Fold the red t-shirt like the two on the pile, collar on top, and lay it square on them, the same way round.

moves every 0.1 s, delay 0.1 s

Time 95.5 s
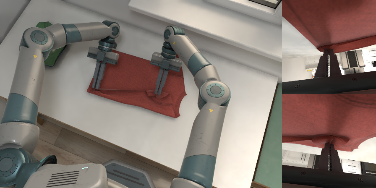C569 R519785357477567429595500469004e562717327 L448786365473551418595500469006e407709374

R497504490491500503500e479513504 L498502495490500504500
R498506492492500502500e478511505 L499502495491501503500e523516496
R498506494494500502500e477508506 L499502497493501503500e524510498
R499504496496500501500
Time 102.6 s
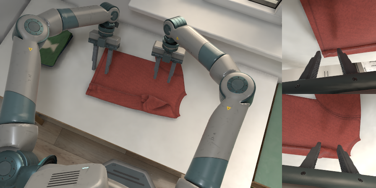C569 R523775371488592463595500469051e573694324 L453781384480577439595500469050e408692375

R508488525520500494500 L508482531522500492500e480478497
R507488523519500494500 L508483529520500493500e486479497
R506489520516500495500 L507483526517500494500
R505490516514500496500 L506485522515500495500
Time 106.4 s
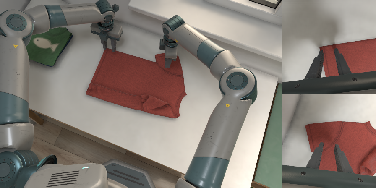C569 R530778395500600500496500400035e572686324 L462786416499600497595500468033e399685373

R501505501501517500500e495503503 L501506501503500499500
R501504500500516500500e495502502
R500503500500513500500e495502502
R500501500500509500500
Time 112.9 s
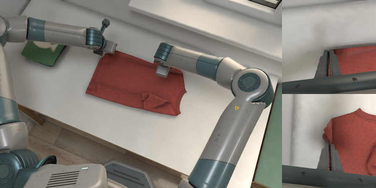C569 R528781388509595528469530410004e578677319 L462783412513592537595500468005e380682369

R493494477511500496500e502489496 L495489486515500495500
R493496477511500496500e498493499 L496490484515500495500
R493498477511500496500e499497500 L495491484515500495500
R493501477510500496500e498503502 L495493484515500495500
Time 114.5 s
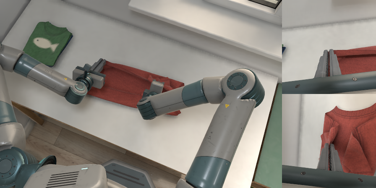C569 R522786368522573564477568431004e574684322 L456779396527554580595500468005e365704365

Le499513498
R501501498501500500500
hold
R501499499
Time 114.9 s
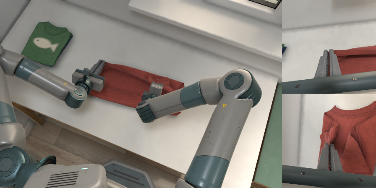C569 R521787368523571566477570432004e573687323 L456780395528550582595499468005e364710364

hold
R500499499 L500499499501500500500
R500499497 L500498498503500499500
R499500494 L500497497506500499500
R498500491501500500500 L500496495509500498500
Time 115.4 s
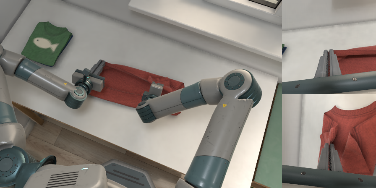C569 R521787368523571566477570432004e573687323 L456780395528550582595500468005e364710364

R498500490 L500496494511500497500
R498500490 L499496494511500496500
R498499491501500499514 L499496494510501497535e496521494
R498497491 L497497490e495516494
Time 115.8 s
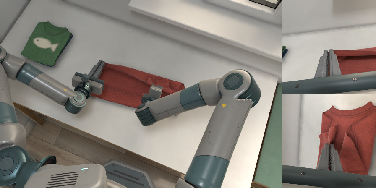C569 R521787366522571567477571433004e573688323 L455779394529542586595500468005e365715363

R498493491500500500517 L495498486502500500540e496510496
R497488489498500501500 L494497480497500501515e496501498
R497482488496500502500 L494496478492500503500e495493499
R498480487491503504500 L494495479486500505500e494480501
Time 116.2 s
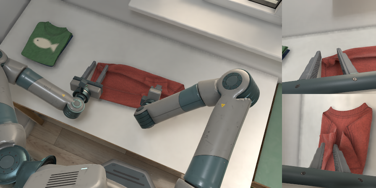C569 R520786363523571567477571433026e572688323 L454778390530537588595500468050e363719362

R498478487487506507504 L494493481480500507500e492469501
R501478489484509509500 L495492484477500508500e494461502
R503478490483510511500 L495491485475500509500e495455502
R506478491483510511500 L496489484474500509500e497451502
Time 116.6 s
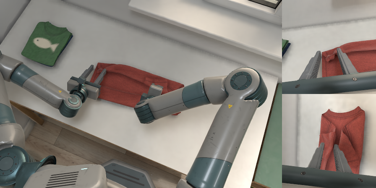C569 R519780360522578559472563428030e575679320 L452777385528551582595500468050e361711362

R509478492482510511503 L496487483474500509500
R512478494482510511500 L496485483474500509500
R514478496483509511500e524480477 L495485484475499508500
R516478498484509511500 L495484486476499508500
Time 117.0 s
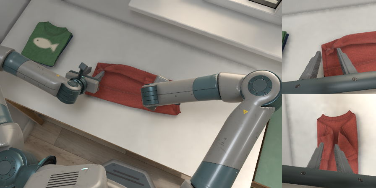C569 R521774357518589541457545421033e582671314 L451774381522573565595501467050e360697362

R518480499485508510500 L496484487477499507500
R519481500486508509500 L496484488478500507500
R518483500487507509503 L497485488480500506500
R517485500489507507500 L497486489483500506500
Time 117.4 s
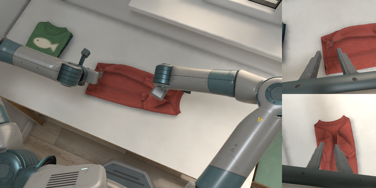C569 R527767357510597521444523420033e590666307 L449769376514590542595500468050e359686361

R515488501491505506500 L498488491487500505500e505482500
R510492500494503504500 L499492494491500503500
hold
hold
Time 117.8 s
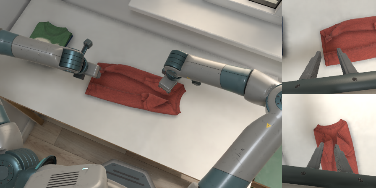C569 R532763357503599510438510422036e594667303 L448765374509596527595500468050e360680360

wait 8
R500500499
hold
hold
R501499498500501500500
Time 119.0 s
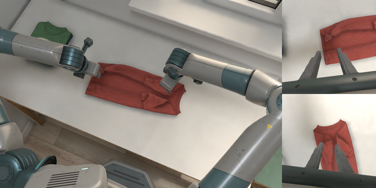C569 R532763357503600509438508422036e594667303 L448765374508597525595500468050e360679360

R502499496 L502498497500501500500 B501500503
R503499492500502500500 L504498496 B503499506
R505499489500502500500 L507499495500502500500 B506498509
R508499485500503500500 L510500494500503500500 B507497511
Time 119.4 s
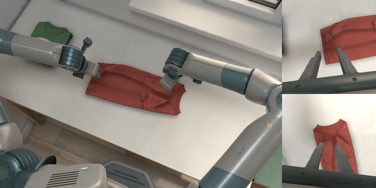C569 R532763358503600509438508422036e594667304 L447765373508597525595500468050e360679360

R510500482500504500500e509496490 L512500493500504500500 B509497514
R511499478500504500500 L513499491500505500500 B510497517
R511499475500505500500 L514498489500505500500 B511496519
R513499473500505500500 L516499488500505500500 B512495521
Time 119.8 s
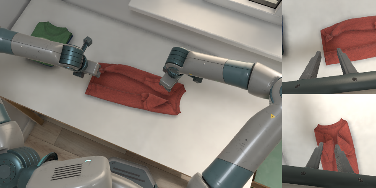C569 R532763359503600509438509422036e597666309 L447765374508597525595500468050e360679361

R514499471500506500500 L518499487500506500500 B513495522
R516500470500506500500 L519499487500506500500 B513495523
R515500469499506500500 L519500487500506500500 B513495523
R515499468500506500500 L518499487500506500500 B514495523
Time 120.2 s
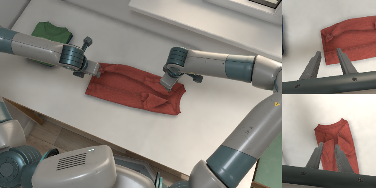C569 R532763359502600509438509422036e601665317 L447765374508597524595500468050e360678361

R515499468500506500500 L519499487500507500500 B514496523
R515499469500506500500e514497483 L518499488500506500500 B513496522
R513499471499506499500 L517499488500506500500 B512496521
R512499473499506499500 L516499488500505500500 B511496519
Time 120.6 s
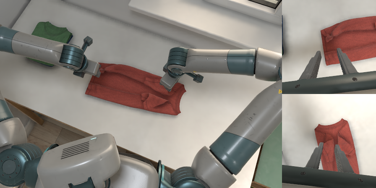C569 R532763359502600509438509422036e605665325 L448765375508597524595500468050e360678362

R512499475500505500500 L515499489500505500500 B510496517
R510500478500505500500 L513500491500505500500 B509496515
R509499481 L511499492 B507497513
R507499485500503500500 L509499494500503500500 B505498509
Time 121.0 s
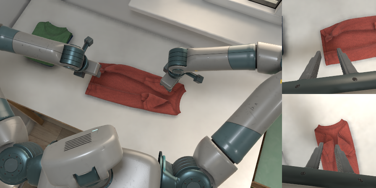C569 R532763359503600509438509422036e607664331 L448765374508597524595500468050e361678363

R504499488 L506499495 B504499506
Le504498502
R501499496
hold
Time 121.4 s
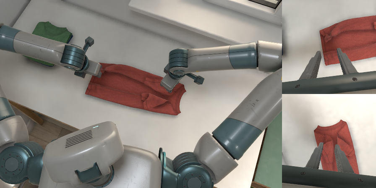C569 R533763358503600509437509422036e608665334 L449765374508597524595500467050e362677364

hold
hold
hold
R502500501500503500503 L510499494
R503500502500507501500 L521499489499500501500
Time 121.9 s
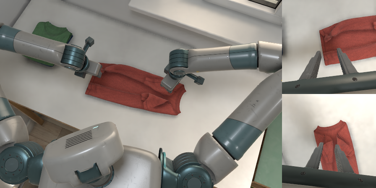C569 R533763357503600509437509423036e608665333 L449765374508597524595500467050e362677364

R506501504499510501500 L533500484
R507501506499512502500 L540500482498500501497
R508502507499514502500 L544501480498499501497
R508502507499516502500 L547501478497499501500e562497520
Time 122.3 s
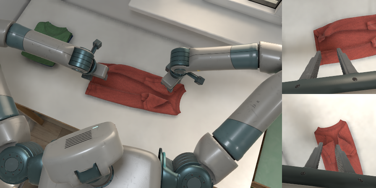C569 R534763358503600508432508427039e609666333 L455765371507597524595501467049e372676369

R508503506499517502500 L551501476497499501500
R508504507499518502500 L554502475497500502500
R508505507499519502500e505505497 L556503475497500502500
R508505508499519502500e506506497 L557504474497500502497
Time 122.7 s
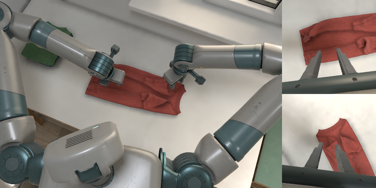C569 R537764361502600506419505442039e611668331 L473766364505598520595502469047e392675375

R508506508499520502500e504505498 L558504474497500501500
R508507507499521503500e505507497 L558505474497499501500
R507508507499522503500 L558506474497499501500
R507509507499522503500 L557507475497499501500
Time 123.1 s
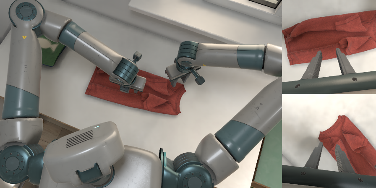C569 R540766364500600505408502460039e613669330 L491767356502599517595503469044e415676378

R506510506499522503500 L555508476497500501500
R506510505499522502500 L552510477497500501497
R505511505499522502500 L549511479497500501500
R504511505499522503500 L546511480497499502500
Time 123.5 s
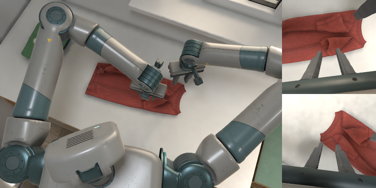C569 R542770366498600503401498484039e615672329 L509770349500599514595504469041e436680376

R504513504498522503500 L542512482497499502500e546515488
R504513504498522503500e503509499 L539512483497499501500e541514488
R503514503499521502500 L535513485497500501500e536515488
R502514503499520502500 L530514487497500501497e531516489
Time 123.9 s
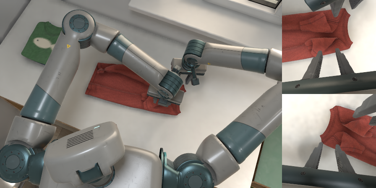C569 R544774368495600502400495508039e616675328 L523774343497599510595506470041e452685373

R502514502499516502500 L525514488497500501500e527517490
R502514502499511501500 L521514490497499501500e523517491
R501514501500506501500 L517514492497499501500e517514493
R500513500 L514515493497500501500
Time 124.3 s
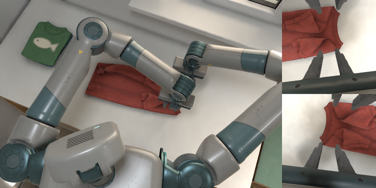C569 R545778369494600502404493527039e617678329 L532778339495600507595506470038e461689369

R500513500 L510514496498500501500
R500512500 L507513496498500501500
R500511500 L504512497
R499510499 L502510498498499500500
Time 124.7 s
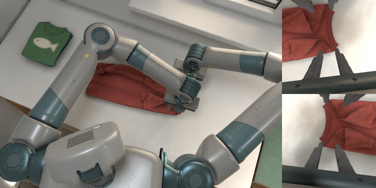C569 R545783369493600502405493529039e617680329 L536783338494600504595507470038e465693367

L501507499
R499503499
L499501499500500500500
hold
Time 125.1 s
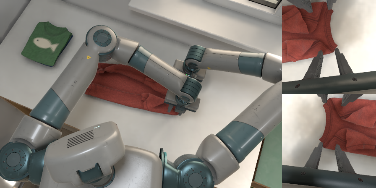C569 R546786369493600502405493529039e617682330 L537786338493600502595507471038e466696367

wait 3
R498498500 L498499500
hold
hold
L498499499
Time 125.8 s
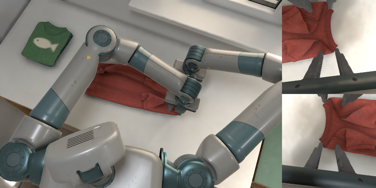C569 R545786369493600502405493529039e617682330 L537786338493600502595507471038e466696367

hold
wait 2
R499504499 L499503500
R498510499 L499508501
R498514499500501499500 L498512502
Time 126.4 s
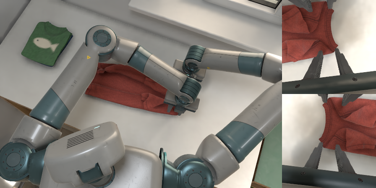C569 R545786369493600502405493529039e617682330 L537787338493600502595507471038e466696367

R498515499 L498513502
R499511499 L498509501
hold
L499501499
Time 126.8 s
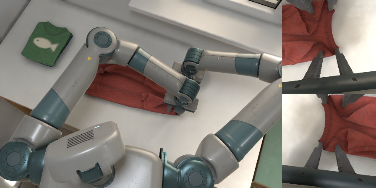C569 R545791369494600502405494530039e616685332 L536791338493600502595507471038e465698367

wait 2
R499500499 L499500499
R499501499 L499501499
R499502499 L499502499
R499502499 L499502499
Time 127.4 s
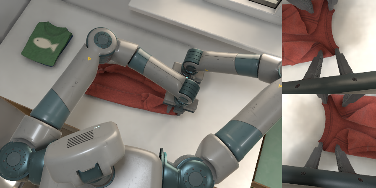C569 R545791369494600502405493530039e616685332 L536791338493600502595507471038e465699367

R498502499500500500497 L499502499
R498502499500500500509 L499502500
R498503499 L499503500
R498503500 L498503500
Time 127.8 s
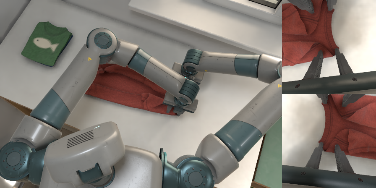C569 R545792369494600502405493530037e615686332 L536792338493600502595507471038e465700367

R498503500500500500495 L497503500500500500495
R497503500 L496503500
R497502500500500500496 L496502500500500500492
R497502500 L496501500
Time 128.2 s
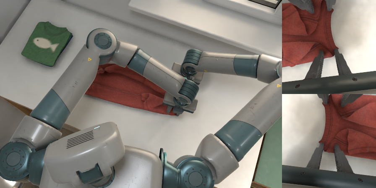C569 R545793369494600502405493530033e615687333 L536793339493600502595507471033e465700367

R497501500500500500496 L496501501500500500497
R496502500 L495501501
R496502500500500500495 L495502501500500500495
R496502500 L495501501
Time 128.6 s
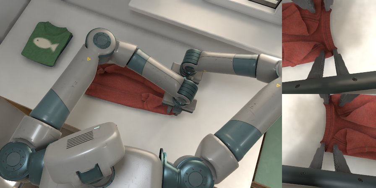C569 R544793370493600502405493530026e615687333 L535793339494600502595507471026e464700368

R497501500500500499496 L495501501500500500495
R496502500 L495501501
R496502500499500499495 L495502500500500500495
R495502500 L494501500
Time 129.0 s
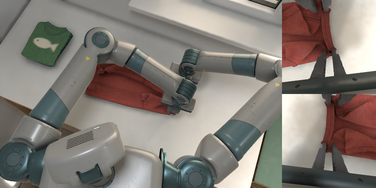C569 R543793370494600503405493530018e614687334 L534793339494600502595506471018e463700368

R496501500499500500493 L495501500500500501493
R497502500500500500493 L496501500500500501493
L497502500
hold
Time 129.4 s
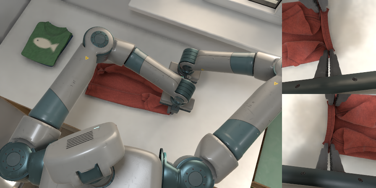C569 R542793370494600502405493530007e613687335 L533793339493600502595507471006e463700369

hold
R499501499
hold
R499502499 L498501499
hold
hold
L498502500
hold
hold
hold
L498501499
hold
L498502499
hold
R499501499
hold
R499502499 L498501500
hold
hold
L498502499
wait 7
L498501499
hold
hold
L498502500
hold
hold
hold
hold
hold
hold
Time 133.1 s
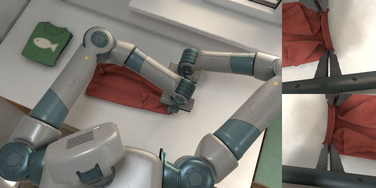C569 R542793370494600502405493530007e613687335 L533793339493600502595507471006e463700369

hold
hold
L498501499
hold
L498502499
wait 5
L498501499
hold
hold
L498502499
hold
hold
R497491500499500499500 L497491500500500499500
R495480500 L494480500500500498500
R492469501499499497500 L491469501499500497500
R489461502499499496500 L488462501499500496500
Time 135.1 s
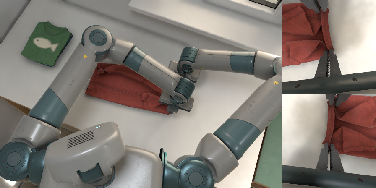C569 R541790371494600501405494530007e613686335 L532790340494600502595506471005e461699369

R485457502499499496500e485472509 L485457502499500496500
R482455503499500495500 L481455504499500495500
R477455505498500495500 L477454505498500495500
R473455506498500494500 L473455507498500495500
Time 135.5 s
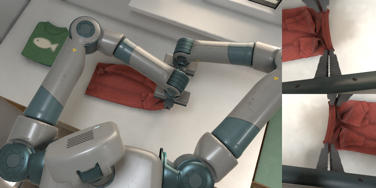C569 R537777372499600501404499529007e609678337 L528777341499600501596501471005e454692372

R468456508498500494500 L468456508498500495500e453476511
R463457510498500494500 L463459509498500495500e448477510
R459461511498500494500 L458461511498500494500e440479509
R455465512498499494500 L454465512498499494500
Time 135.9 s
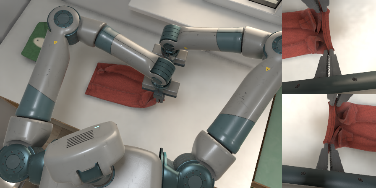C569 R527763375505600498404505529007e598668344 L518763344505600499595494471005e439684376

R451470513498499493500 L451470514498499494500
R448475515498499493500e436482528 L448476514497500494500
R445481515498500493500e432486527 L446482515497500494500
R444487516498500493500 L445487516498500493500
